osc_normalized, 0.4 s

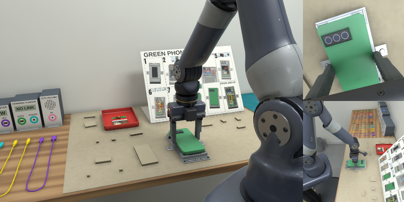R 391 -77 33, 1 0 -100, -46 -89 0, 71. Base. Camera -87 488 427, 71 -62 -34, -67 -74 -3

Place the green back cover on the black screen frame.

[0.001, -0.002, 0.003, 0.000, 0.000, 0.000, -0.57, 0.000, 0.000, 0.000]
